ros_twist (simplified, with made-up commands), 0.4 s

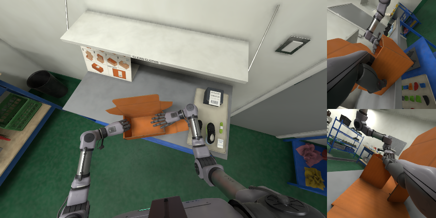R 392 -39 15, -14 50 -86, 0 86 50, 28, tips 52 105 74, 30 144 97, 5 153 102, -20 145 98, -44 121 86. L 409 225 40, 41 -31 -86, 0 94 -34, 17, tips 15 -35 123, 22 -67 126, 5 -67 126, -13 -68 122, -33 -69 109. Base. Head -8 69. Camera 216 -8 788, 36 -5 -93, -14 -99 0

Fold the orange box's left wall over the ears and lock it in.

right_twist: {linear: {x: 0.000, y: 0.000, z: 0.000}, angular: {x: 0.00, y: 0.00, z: 0.00}}
right_gripper: {position: 0.031}
right_thumb: {thumb_x: 0.004, thumb_y: -0.003, thumb_z: 0.001}
right_index: {index_x: 0.000, index_y: 0.000, index_z: 0.000}
right_middle: {middle_x: 0.000, middle_y: 0.000, middle_z: 0.000}
right_ring: {ring_x: 0.000, ring_y: 0.000, ring_z: 0.000}
right_little: {little_x: 0.000, little_y: 0.000, little_z: 0.000}
left_twist: {linear: {x: 0.002, y: -0.001, z: -0.004}, angular: {x: 0.14, y: -0.01, z: -0.02}}
left_gripper: {position: 0.002}
left_thumb: {thumb_x: -0.002, thumb_y: 0.032, thumb_z: 0.017}
left_index: {index_x: 0.002, index_y: -0.018, index_z: 0.007}
left_middle: {middle_x: 0.000, middle_y: -0.010, middle_z: 0.004}
left_ring: {ring_x: 0.000, ring_y: -0.004, ring_z: 0.001}
left_little: {little_x: 0.001, little_y: -0.007, little_z: 0.001}
cmd_vel: {linear: {x: 0.000, y: 0.000}, angular: {z: 0.000}}
head: {pan: 0.00, tilt: 0.00}
